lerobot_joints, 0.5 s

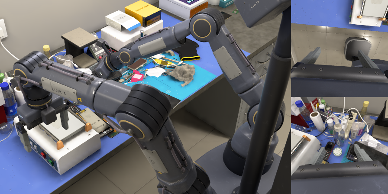R joints -21 53 -8 77 -2 5 -13, 708 13 894, 71 36 -61, 44 -90 -1, 85. L joints 6 5 -7 83 -19 87 -13, 398 389 1052, 0 0 -100, 0 -100 0, 110. Torso joints 424. Camera -345 761 1847, 54 -55 -64, -71 -71 1
{"right_j1.pos": -21.2, "right_j2.pos": 52.8, "right_j3.pos": -7.8, "right_j4.pos": 76.8, "right_j5.pos": -2.4, "right_j6.pos": 5.1, "right_j7.pos": -13.3, "right_grip.pos": 77, "left_j1.pos": 6.1, "left_j2.pos": 5.4, "left_j3.pos": -6.6, "left_j4.pos": 82.8, "left_j5.pos": -19.0, "left_j6.pos": 87.4, "left_j7.pos": -12.5, "left_grip.pos": 100, "t1.pos": 424.1}

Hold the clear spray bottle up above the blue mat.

{"right_j1.pos": -21.0, "right_j2.pos": 54.5, "right_j3.pos": -7.2, "right_j4.pos": 75.5, "right_j5.pos": -2.8, "right_j6.pos": 3.2, "right_j7.pos": -13.8, "right_grip.pos": 77, "left_j1.pos": 6.1, "left_j2.pos": 5.4, "left_j3.pos": -6.6, "left_j4.pos": 82.7, "left_j5.pos": -18.9, "left_j6.pos": 87.5, "left_j7.pos": -12.5, "left_grip.pos": 100, "t1.pos": 424.1}
